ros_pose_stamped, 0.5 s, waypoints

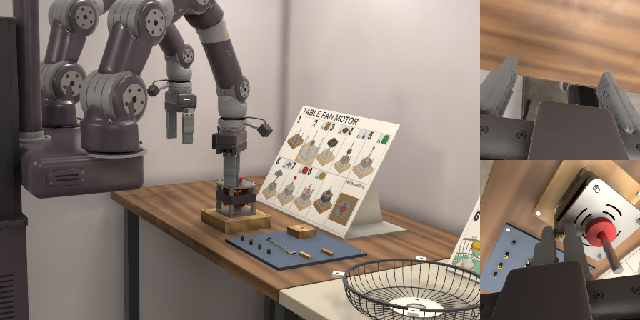R 412 -31 111, 0 0 -100, 72 70 0, 13. L 422 291 173, 0 0 -100, 0 -100 0, 94. Base. Camera -441 -1586 493, 48 86 -18, 87 -49 2
right_pose: {position: {x: 0.4119, y: -0.0315, z: 0.1111}, orientation: {x: -0.388, y: -0.922, z: 0.002, w: 0.000}}
right_gripper: {position: 0.0130}
left_pose: {position: {x: 0.4222, y: 0.2905, z: 0.1729}, orientation: {x: 1.000, y: 0.000, z: 0.002, w: 0.001}}
left_gripper: {position: 0.0940}
base: {forward: 0.0000, left: 0.0000, turn_left: 0.000}

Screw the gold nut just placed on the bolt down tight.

right_pose: {position: {x: 0.4122, y: -0.0320, z: 0.1115}, orientation: {x: -0.427, y: -0.904, z: 0.001, w: 0.001}}
right_gripper: {position: 0.0000}
left_pose: {position: {x: 0.4223, y: 0.2906, z: 0.1728}, orientation: {x: 1.000, y: 0.000, z: 0.002, w: 0.001}}
